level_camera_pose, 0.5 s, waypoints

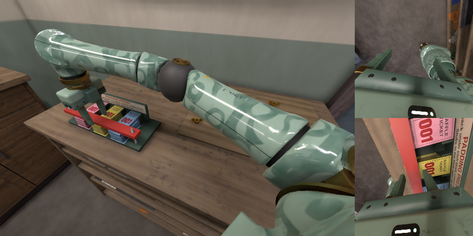R -277 303 350, 1 100 2, 41 -2 91, 46. L -436 328 -175, 0 100 0, 80 0 60, 110. Base. Head -37 41. Camera 386, 0 66 75, 100 0 0
R431576338501600502541498591046 L391582206500600500580500560110 B500500500 E500500

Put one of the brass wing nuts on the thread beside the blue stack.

R451564342501600501523498597066
